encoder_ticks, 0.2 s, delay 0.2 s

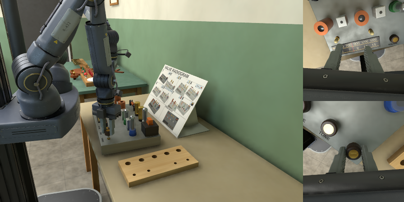R joints -20 42 -17 136 -55 10 9, 301 -164 88, 0 0 -100, 80 -60 0, 29. L joints -12 24 14 123 -33 47 39, 341 100 222, 0 0 -100, -21 -98 0, 41. Torso joints 585. Base. Camera 292 -1012 538, 21 91 -35, 97 -22 1
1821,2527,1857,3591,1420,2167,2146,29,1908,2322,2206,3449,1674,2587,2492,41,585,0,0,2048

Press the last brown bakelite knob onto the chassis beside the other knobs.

1812,2543,1842,3588,1413,2150,2154,20,1908,2322,2206,3449,1674,2587,2492,41,585,0,0,2048
